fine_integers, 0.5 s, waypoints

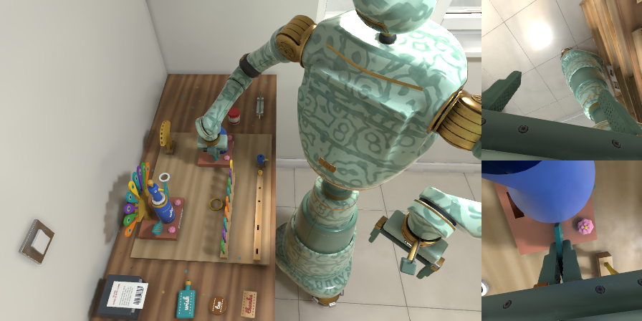R 248 -431 86, -11 -9 -99, -66 75 0, 6. L 291 288 387, 0 0 -100, 0 -100 0, 110. Base. Camera 709 253 1126, -39 -45 -80, -71 70 -5
24836,-43082,8588,10594,-28126,733,555,29100,28800,38660,31404,7,12,11000,0,0,0

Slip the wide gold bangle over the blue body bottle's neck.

24833,-43021,9061,10585,-28099,749,1956,29117,28796,38655,31406,6,16,11000,-1,0,0
